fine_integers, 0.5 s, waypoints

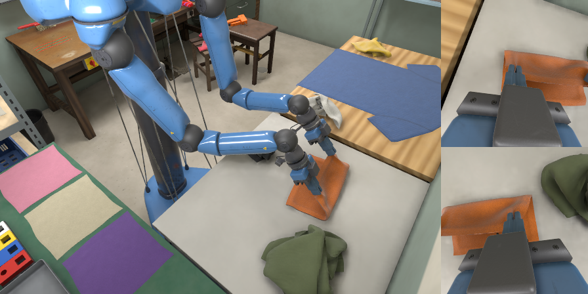R 670 22 228, 60 9 -80, 15 -99 -1, 4. L 638 217 234, 71 3 -70, 5 -100 0, 3. Base. Camera 780 -615 1047, -44 53 -72, 79 61 -3
66983,2236,22800,-29209,-2101,-9799,356,63818,21678,23365,-28795,-735,-12121,334,0,0,0

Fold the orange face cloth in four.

65156,2124,21525,-29294,-2267,-9502,0,61645,21342,21991,-28740,-968,-11966,153,1,-4,-1
